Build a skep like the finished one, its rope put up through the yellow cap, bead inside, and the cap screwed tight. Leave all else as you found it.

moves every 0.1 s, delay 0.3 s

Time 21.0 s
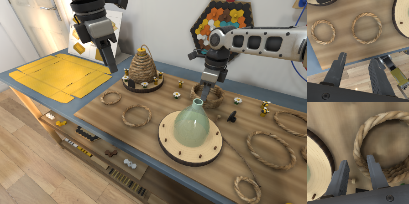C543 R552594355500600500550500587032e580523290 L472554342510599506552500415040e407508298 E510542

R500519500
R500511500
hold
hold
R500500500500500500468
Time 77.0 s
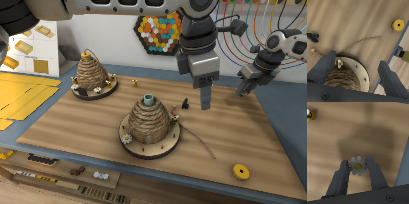C543 R591593361496598517598500518031e603531277 L533563320526597500500500400074e450509312 E510542

B500500442
L499500500 B500500450
R499500501 B500500460
B500500472
L499500501 B500500485
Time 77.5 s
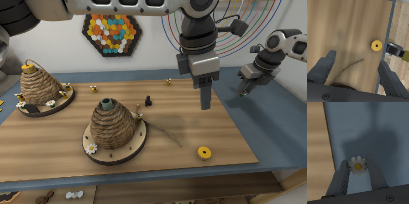C543 R591593361496598517598500518031e601531280 L533563320525597500500500400074e447509310 E510542

R498500501 L498500501500499500500
hold
R500500500
hold
hold
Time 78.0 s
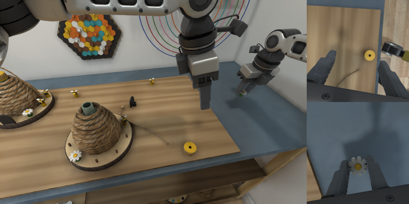C543 R590593361496598517598500518031e601531280 L532563320525597500500500400074e447509310 E510542

hold
R488500494500498500500 L487503506500499500476
R474499487500496500500 L473506512
R459498479500493500500 L458509518500498501500
R449498474500491500500 L447510523500497502500e456507495
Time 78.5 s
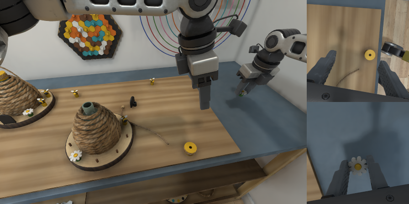C543 R591593361497598517598500518031e601531280 L532563320526597500501500400074e447509310 E510542

R443498471500491500500 L441512526500497501500e452509491
R440498469499491500500e496490502 L439513527500497501500e453511488
R439499468499490500500e491491506 L438513527500497502500e458513487
R439498469499489501500e487493509 L438513527500497502500e461513485
R440498469500490501500e483494511 L438513527500497502500e465513484
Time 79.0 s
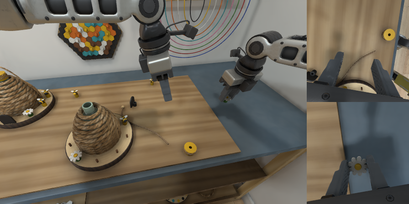C543 R567592350495598517595500531031e604527277 L508568331524597502505500400050e426513309 E510542

R440498469500490500500e478494514 L438513527500497502500e471511484
R440498469500490500500e473495516 L439513527500497501500e475512485
R440498469499490500500e468495516 L439513527500497501500e479511487
R440499470499490500500e464496516 L438513527500497502500e484509489
R440499469500490501500e460497515 L438513527500497502500e489509493
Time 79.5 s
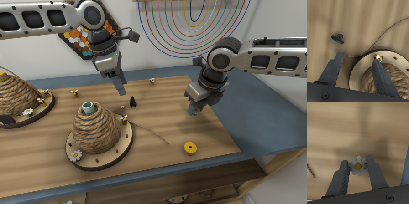C543 R530591331492598515586499550031e593523284 L471576347521598503511500401050e402521299 E510542

R440498469500490501500e457497513 L439513527500497502500e493509495
R441498470500490500500 L439512527500497502500e498507499
R444498471500491500500 L441512526500497501500e503507505
R448498473500491501500 L447511524500497501500
R460499479500493501500 L460509519
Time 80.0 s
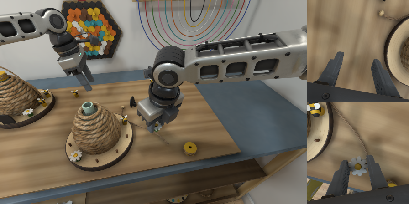C543 R500590315489598513577500564031e575521291 L440582361519598503516500401050e397526295 E510542

R474499487500496500500 L474506513501499501500
R487499494500498500500 L488502507501499501500
hold
hold
L500500500
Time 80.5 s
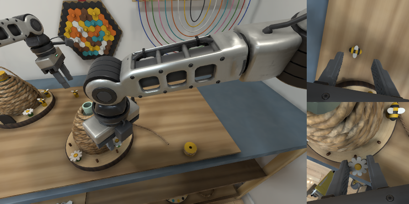C543 R475589302488599512567500575031e552521293 L414588372518598503521500402050e400530298 E510542

hold
hold
R500507501 L503510500
R500514501 L506521500
R500513501 L506526501500501500500
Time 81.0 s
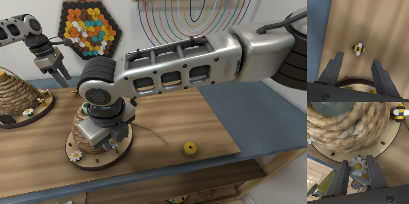C543 R475589302487598512566500575031e553521293 L413588372517598504521500402050e400530298 E510542

R500509500 L505524501
R500507500 L504521500
R500507500 L503517501
L502510501
R500501500
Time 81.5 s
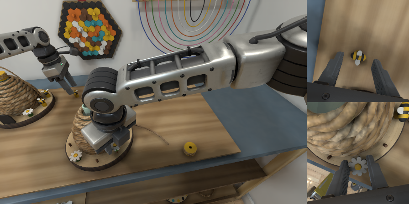C543 R475594303487598512566500575031e552524294 L416598373517598504520500402050e401534299 E510542

hold
hold
R500504500 L500500500500500500472
R500508500
R500506500
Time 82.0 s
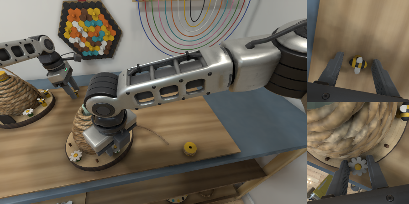C543 R475596303487599512566500575031e552525294 L417603373517598504520500402050e402536300 E510542

hold
hold
L500500500500500500492
hold
hold
R500500500500500500510
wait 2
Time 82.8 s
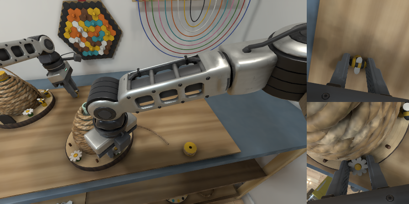C543 R475598303487599512566500575031e552526294 L417603373517598504520500402028e402536300 E510542

hold
R500498500e500500500 L500493500e500493500
R501494499e500493499 L500480499
R502490499e503492499 L504472490500499500500
R502488499e504492499 L509472473499497500500
R502486498 L514477458499496500500
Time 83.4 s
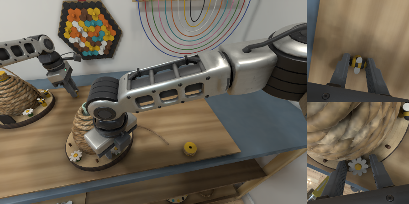C543 R475598302487599512566500575041e552525294 L417600373517598504520500402028e401533299 E510542

R502484497 L517484448500496500500
R503484497 L520489443500495500500
R504485497 L521491440499495500500
R504487497 L522491438499495500500
R503490497 L522490437499494499500
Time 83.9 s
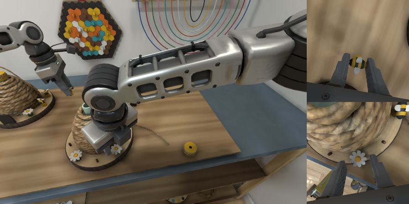C543 R476590301487598512566500575041e554520293 L423588353516599505526501403028e385529281 E510542

R502493498 L521492438499494499500
L520496441499495500500
L518501449499495500500
L511511469499496500500
L504517487499497499500
